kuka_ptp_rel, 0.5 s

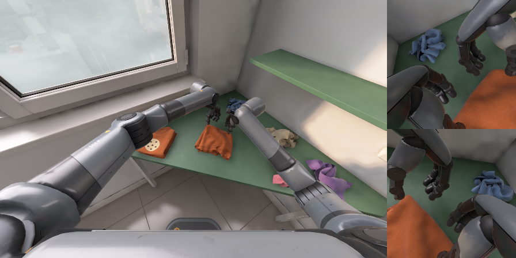R joints 22 34 -25 102 31 -80 46, 593 -198 851, -19 21 -96, 97 -12 -22, 43, tips 17 17 124, 26 77 124, 6 77 124, -15 76 121. L joints 71 8 -64 48 75 -59 4, 647 -108 855, -27 5 -96, -65 73 22, 44, tips 17 -16 124, 26 -77 125, 6 -77 124, -15 -77 121. Torso joints 657. Base. Head 0 50. Camera 127 0 1407, 64 0 -77, 0 -100 0

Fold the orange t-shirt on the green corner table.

R: PTP_REL {A1 0.02, A2 -0.09, A3 -0.13, A4 -0.67, A5 0.19, A6 0.22, A7 -0.31}
R: GRIP(43.4)
L: PTP_REL {A1 0.01, A2 -0.92, A3 0.05, A4 -1.67, A5 0.32, A6 0.25, A7 -0.87}
